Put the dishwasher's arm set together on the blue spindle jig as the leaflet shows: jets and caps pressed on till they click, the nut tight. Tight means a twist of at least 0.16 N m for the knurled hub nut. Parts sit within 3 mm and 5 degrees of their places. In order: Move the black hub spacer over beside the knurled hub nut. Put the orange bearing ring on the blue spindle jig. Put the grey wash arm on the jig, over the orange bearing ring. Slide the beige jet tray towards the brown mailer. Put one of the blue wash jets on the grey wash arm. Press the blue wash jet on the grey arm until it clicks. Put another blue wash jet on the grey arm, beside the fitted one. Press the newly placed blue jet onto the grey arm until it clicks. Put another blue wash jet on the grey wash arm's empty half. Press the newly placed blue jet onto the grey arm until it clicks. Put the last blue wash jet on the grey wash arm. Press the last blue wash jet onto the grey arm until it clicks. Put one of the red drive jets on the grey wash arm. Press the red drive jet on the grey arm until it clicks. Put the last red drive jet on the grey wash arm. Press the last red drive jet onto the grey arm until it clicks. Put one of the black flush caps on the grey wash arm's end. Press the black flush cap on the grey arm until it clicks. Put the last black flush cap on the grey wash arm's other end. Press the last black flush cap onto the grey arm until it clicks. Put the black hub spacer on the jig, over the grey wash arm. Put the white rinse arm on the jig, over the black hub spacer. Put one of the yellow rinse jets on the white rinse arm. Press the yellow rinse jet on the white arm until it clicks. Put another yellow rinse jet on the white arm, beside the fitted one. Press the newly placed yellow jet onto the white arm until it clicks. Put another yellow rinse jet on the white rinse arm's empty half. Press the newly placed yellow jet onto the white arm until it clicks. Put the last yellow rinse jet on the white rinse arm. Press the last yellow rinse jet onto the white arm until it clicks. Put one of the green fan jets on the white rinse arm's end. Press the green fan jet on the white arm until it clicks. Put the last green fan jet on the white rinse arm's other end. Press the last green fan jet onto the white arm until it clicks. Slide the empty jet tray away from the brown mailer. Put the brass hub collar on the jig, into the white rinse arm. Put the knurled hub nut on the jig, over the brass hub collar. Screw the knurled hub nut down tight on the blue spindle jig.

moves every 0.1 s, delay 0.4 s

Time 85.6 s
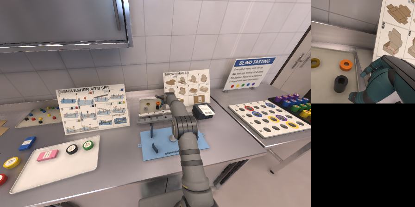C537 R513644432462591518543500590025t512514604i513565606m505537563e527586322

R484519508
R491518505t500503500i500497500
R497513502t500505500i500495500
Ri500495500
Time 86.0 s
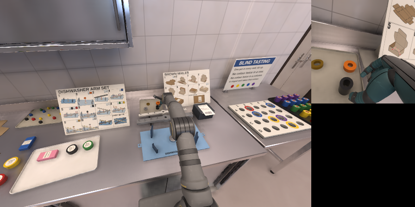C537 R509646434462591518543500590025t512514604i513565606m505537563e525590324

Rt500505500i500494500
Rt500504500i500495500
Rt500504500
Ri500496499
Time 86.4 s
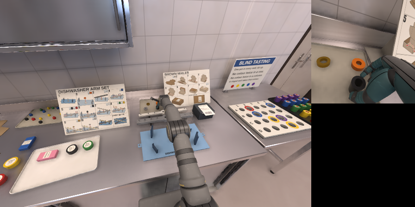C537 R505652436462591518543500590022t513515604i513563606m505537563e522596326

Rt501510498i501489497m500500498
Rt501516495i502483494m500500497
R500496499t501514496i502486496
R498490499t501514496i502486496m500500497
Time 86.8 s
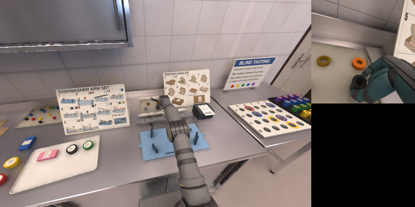C537 R505653436462591518543500590015t513520605i513558606m505537563e522596327

R492487495m500500497
R484488490t501515496i502485496
R476492484m500500497
R470495480
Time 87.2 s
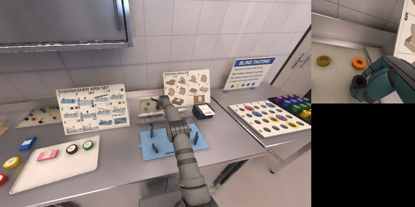C537 R505653436462591518543500590013t513521604i513556605m505537560e522596326

R472500481t501513497i502487496m500500498
R477504485t501511498i501488497m500500498
R485508490t501510498i501490497m500500498
R493511495t501509498m500500498
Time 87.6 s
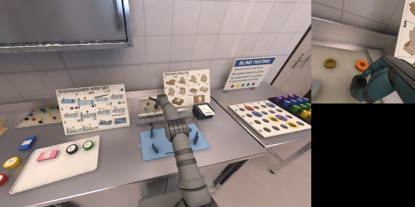C537 R500649434462591518543500590013t513521604i513556605m505537557e520592324

R497510498t501505499i501495499m500500499
R500506500500499500500t500501500i501500500m500500501
R500502500t500499500i501501500
Rt500499500i500502500
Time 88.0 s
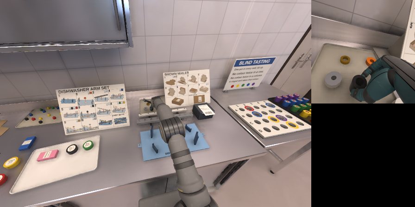C537 R492650428462591519543500590014t512520604i513556605m505537555e515587321

Rt500498500i500502500
Rt500497500i500503500
Rt500494500i500507500m500500503
Rt500496500m500500505
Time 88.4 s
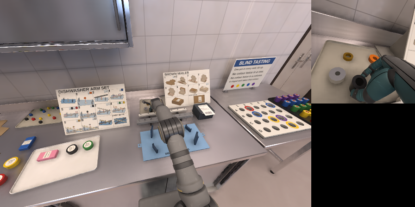C537 R491653428462591518543500590016t513519605i513557606m506537554e514588321

Rt500497500m500500505
Rm500500504
R501496500m500500503
R501492500
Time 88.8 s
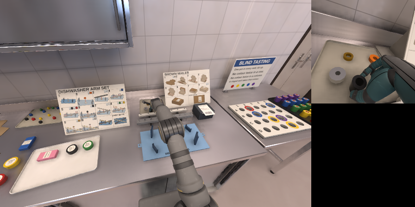C537 R491653428462591518543500590022t512515605i513562606m505537556e514588321

R503486503500502502500
R505482506501505505500t500499500i499501500
R507485510502508510500t500493500i499507500
R508490512502511514500t500488500i499512500
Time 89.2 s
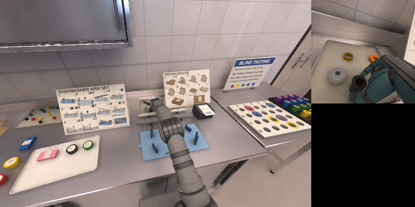C537 R491653428462591518543500590025t512514605i513565606m505537561e514588321

R508495512502513516500t500483500i500516500
R508498512502514517500t501482499i501517499
R509498512503515517500t501486498i501513498
R508498511503515517500
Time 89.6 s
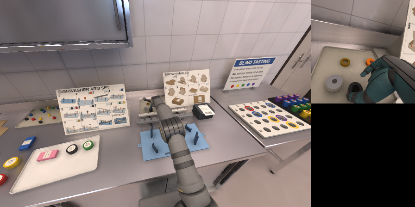C537 R492648430458588521547501588027t512512605i513567606m505537562e515587321

R508498511503514517500t500497499
R508499511503514517500
R509498513503514516500
R509498514502514516500
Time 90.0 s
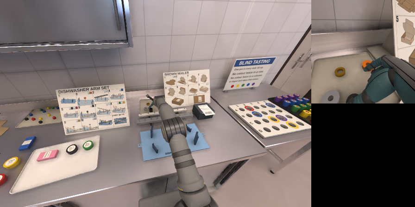C537 R494646434446579530559509580057t513493604i513586605m505537562e517589322

R507498511502510512500
hold
hold
hold
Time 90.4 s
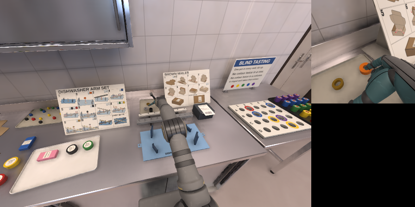C537 R497645439438564544570521568061t513490603i513589604m505537562e517592324

hold
R499504504
R499509508499501500500
R499513509
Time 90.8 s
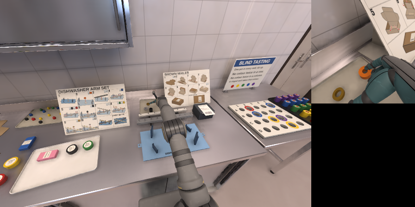C537 R498645441436559549572526564061t513490603i513589604m505537562e518593324

R499513508
R499512505
R500511503
hold
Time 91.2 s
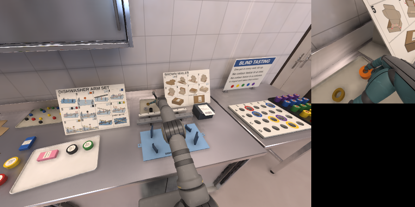C537 R498646443436559549573526563061t513490603i513589604m505537562e518595325

R501504500
hold
hold
hold
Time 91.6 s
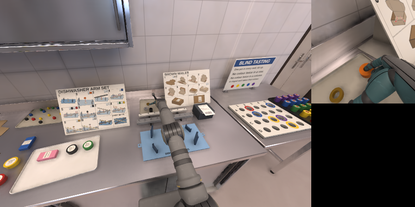C537 R497651445436559549573526563061t513490603i513589604m505537562e517601327

R499498494499499500500
R497497488497498499500
R496496483495497499500
R496497482493498499500
R496497482493498499500
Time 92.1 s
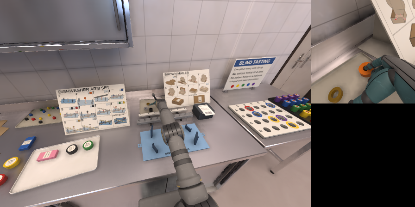C537 R497651445436559549573526563061t513490603i513589604m505537562e517601327

R495498481493498499500
R495498481494498500500
R495498481494499501500
R496498482495499501500
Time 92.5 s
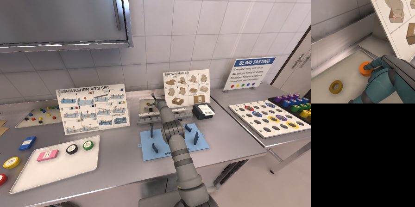C537 R496651440436562545572528564061t513490603i513589604m505537562e517595325

R497498484496499501500
R498498490
R499499495
hold
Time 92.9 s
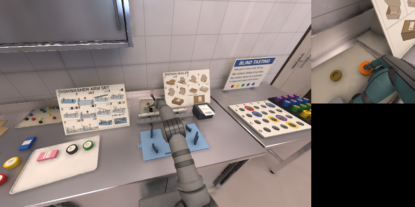C537 R494650433435565539571533563061t513490603i513589604m505537562e516589322

hold
hold
R501497500
R501495500
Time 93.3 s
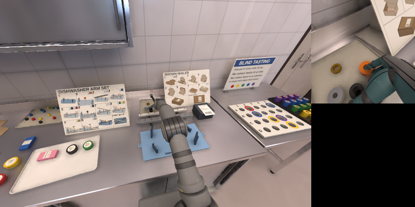C537 R493650429434566537570536562061t513490603i513589604m505537562e516586320

R501490500
R501487500
R501489500
hold
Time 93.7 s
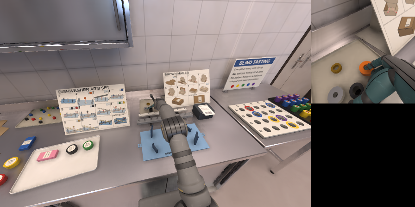C537 R493649429434566537570536562061t513490603i513589604m505537562e516585320

hold
hold
R500499500
hold
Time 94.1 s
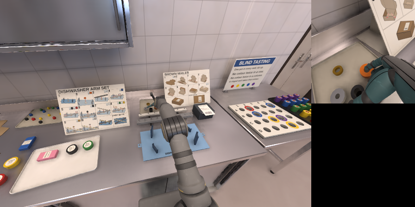C537 R493646429434566537570536562061t513490603i513589604m505537562e517584320

hold
R501499500500500499500
R506500501501497496500e506500502
R516501504503490488500e513500504
R531501507506481478500
R541500509508474470500
R544500509508474469500
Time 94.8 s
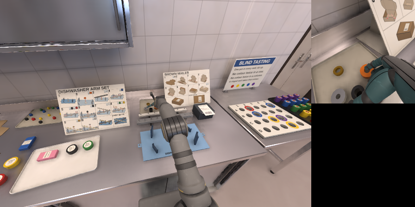C537 R493646429434566537570535562061t513490603i513589604m505537562e516584319

R536499507507480475500
R521499504504488486500
R509499501502495494500
hold
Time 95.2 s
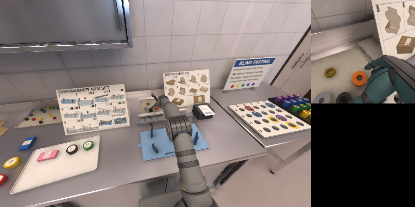C537 R504647431446579528561514578061t513490603i513589604m505537562e524585321

hold
hold
R498500502t500510501i500495501
R495501503t500515502i500490502
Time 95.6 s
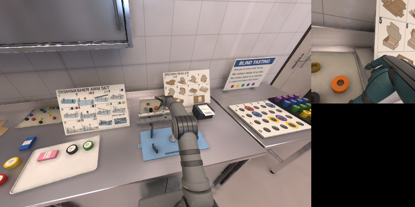C537 R511647432457587525550500587061t513490603i513589604m505537562e527585322

R493502504t500516501i500489501
R493503504t500512500i500487500
R494503504t500504500i500490500
R494503505t500503500i500495500
R493503504t500504500i500498500
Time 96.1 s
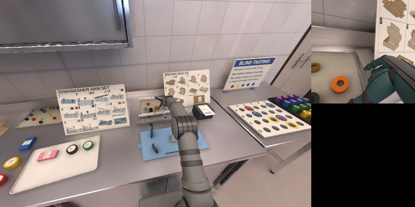C537 R510647433457587525550500586048t513500605i513582605m505537562e526586322

R493502504t500509499i500494500m500500499
R493502504t499500500i500498500m500500501
R493503505t500498500
R493503505m500500501
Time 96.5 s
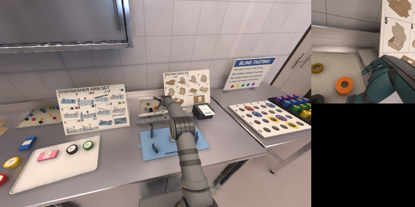C537 R508648434457587525550500586035t513507605i513572605m505537562e525588323

R493504504
R493505504
R493507504
R495512503
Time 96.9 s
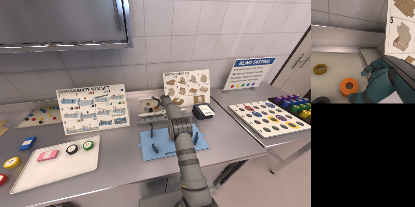C537 R506649436457587525550500586030t513510604i513569605m505537562e523591324

R497515502t500503500i500497500
R499513501t500505500i500495500
R500507501500499500500t500505500
Rt500505500i500495500
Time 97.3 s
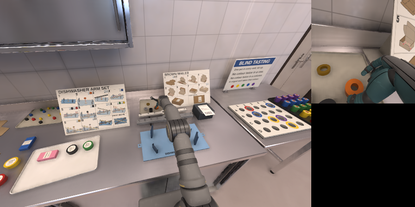C537 R503651437457587525550500586032t513509605i513569605m505537563e522594326

Rt500504500i500496500
Rt500504500
Ri500497500
Rt500507499i500493499m500500498
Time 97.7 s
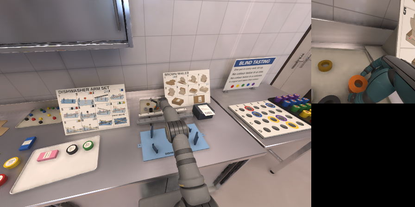C537 R502655438457587525550500587026t513513605i513565605m505537563e522597327

Rt500510498i501489498m500500497
R500497500t500510498
R500493500t500508499i501492499m500500497
R501482496t500507499m500500497
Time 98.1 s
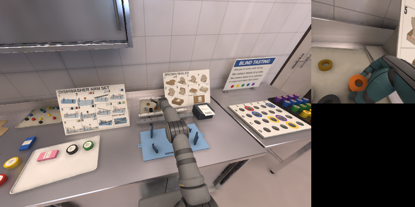C537 R502655438457587525549500587023t513515605i513563605m505537563e522597327

R502469489i500493499
R504459478t500506499i500494499m500500497
R506455465t500505499
R508458459t500506499m500500498
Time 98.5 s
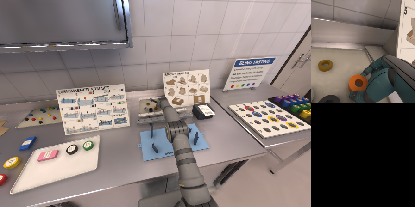C537 R502654438457587525550500587021t513516604i513561605m505537559e522596326

R507464460t500507499
R505474470t500508499i501493499
R503485483i501492499m500500499
Rt500509499i501491498m500501498
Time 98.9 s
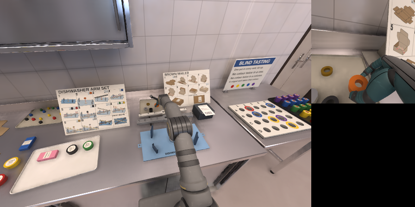C537 R503641430457586525550500587022t513515604i513561605m506537556e523579317

Rt501506499i501494499
Rt500504499i500496499m500500501
hold
Rt500505500m500499503
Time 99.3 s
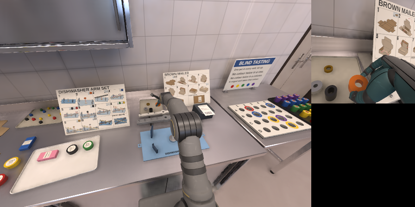C537 R505633421457586525550500587021t513516604i513561605m506537555e523571311

R502501499t500506499i501494499
R505502497500499500500t500507499
R511504493500497500500m500500499
R516506489500496500500
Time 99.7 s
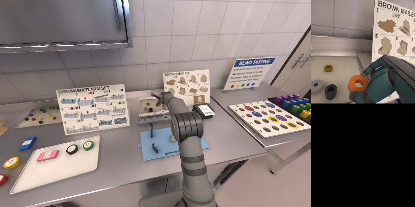C537 R505633421457587525550500587022t513515604i512561605m506537555e524571310

R521508485500494500500i501493499
R523508482500493500500e523491491
R524508480499491500500e525492489
R523508478499490500500e526492488
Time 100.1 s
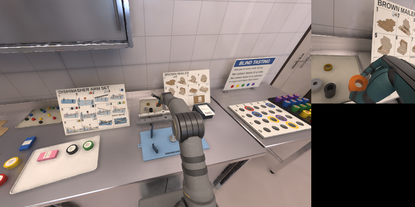C537 R507634419456587524548500588021t513516604i513561605m506537556e526570309

R522507476500488500500e528493487
R521506474500486500500t501507499e528493486
R520504472500485500500m500500499e526493486
R519503470499482500500t501509499i501491499m500501499e521493486
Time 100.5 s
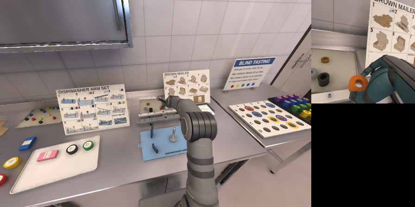C537 R514637413454587520540500591021t513515604i513561605m506537555e534567306

R518501467499479500500t501510499i501490498m500501498e514493485
R518498460500472500500t501509499i501492498e507493486
R517492454500466500500i501491498e501493487
R515486451501461501500m500500499e498494490
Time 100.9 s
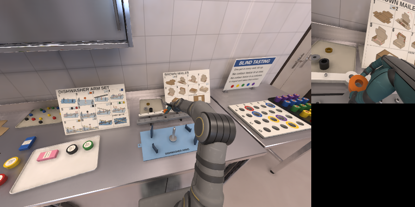C537 R521639404452587513526500597021t513515604i513561605m506537555e543564301

R512481452500459501500t500510498e497496495
R510477455500459501500t500512498i500489498e498499498
R508475459499461500500e498500501
R507474464499464500500i501489498e499501502
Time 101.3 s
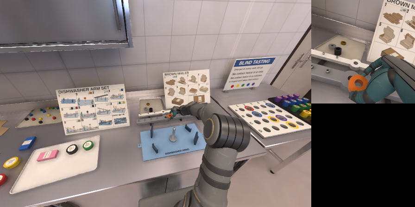C537 R527638390451587497494500600022t513515604i513561605m506538553e544561296

R505474470499469499500t501510498i502490498e499501503
R504477476499474499500t501509499i502491499e499501503
R503481482498481499500t500508499i501492499
R503487488498487500500
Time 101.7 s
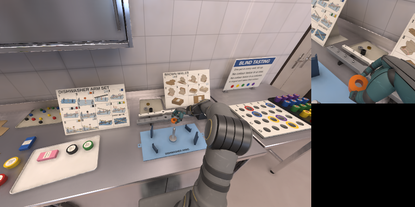C537 R530631376455587478455499589021t513516604i512561605m506538553e544561295

R502493494t500507499i500493499
Rt500504499i500496499m500500501
Rm500499503
hold
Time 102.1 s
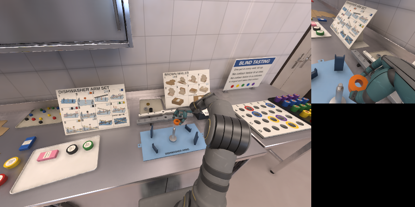C537 R531623366465587466429499571021t513516604i513561605m506538553e543561296

Rm500499503
Rt500506499i501494499
R497500497t500507499
R491503491i501493499m500501499
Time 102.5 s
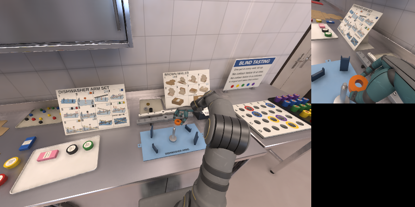C537 R532622365466586463425500567022t513515604i512561605m506538554e543561296

R486506486
R486511485
R489516488
R494519494
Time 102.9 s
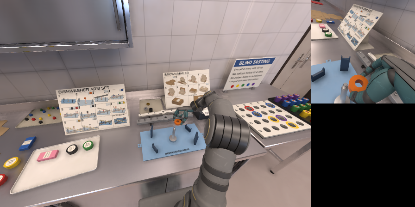C537 R531622364466586463425500567021t513515604i513561605m506537556e543561296

R497524498500499500500
R500531500
R500539500
R500547500
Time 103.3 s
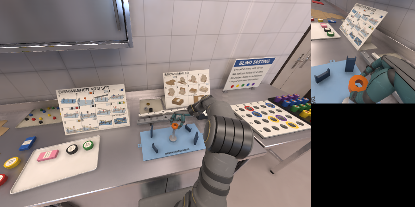C537 R527626360466586463425500567022t513515604i513561605m506538555e541559293

R500547500
R500540500t501508499i501492499m500500499
R500528500t501505499i501495499
R500515500t500501500i500499500m500500501
